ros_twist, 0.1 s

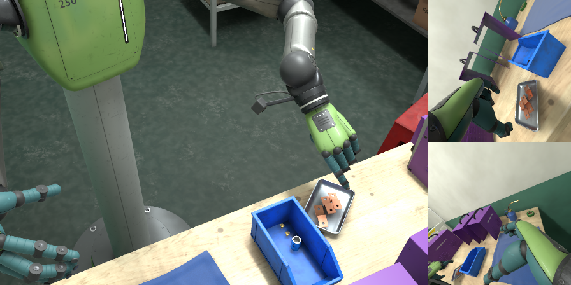R 549 -275 291, 21 89 -41, 97 -25 -4, 96, tips 15 -12 123, 21 106 124, 4 106 125, -13 107 122, -28 104 102. L 625 245 99, 38 26 -89, -84 49 -22, 49, tips 16 -4 123, 15 -91 126, 6 -44 74, -10 -41 66, -22 -39 59. Camera 945 -321 794, -55 43 -71, 61 79 0

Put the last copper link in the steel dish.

right_twist: {linear: {x: 0.000, y: 0.000, z: 0.000}, angular: {x: 0.00, y: 0.00, z: 0.00}}
right_gripper: {position: 0.096}
right_thumb: {thumb_x: 0.000, thumb_y: 0.000, thumb_z: 0.000}
right_index: {index_x: 0.000, index_y: 0.000, index_z: 0.000}
right_middle: {middle_x: 0.000, middle_y: 0.000, middle_z: 0.000}
right_ring: {ring_x: 0.000, ring_y: 0.000, ring_z: 0.000}
right_little: {little_x: 0.000, little_y: 0.000, little_z: 0.000}
left_twist: {linear: {x: -0.161, y: -0.003, z: 0.120}, angular: {x: -0.06, y: -0.14, z: 0.00}}
left_gripper: {position: 0.048}
left_thumb: {thumb_x: -0.013, thumb_y: 0.011, thumb_z: 0.001}
left_index: {index_x: 0.000, index_y: 0.000, index_z: 0.000}
left_middle: {middle_x: 0.000, middle_y: 0.000, middle_z: 0.000}
left_ring: {ring_x: 0.000, ring_y: 0.000, ring_z: 0.000}
left_little: {little_x: 0.000, little_y: 0.000, little_z: 0.000}
